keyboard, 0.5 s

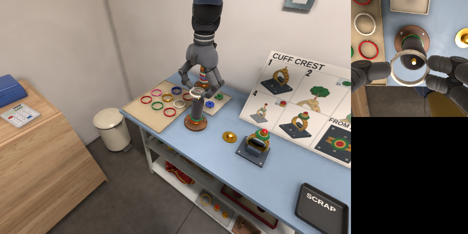R 83 359 498, 0 100 0, 76 0 -65, 47, tips 0 -36 160, 15 32 160, -15 34 161. Camera 531, 0 71 71, 100 0 0

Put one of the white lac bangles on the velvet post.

> d6 f1 s3 x15 thumb 0 1 -1 index 0 -1 -1
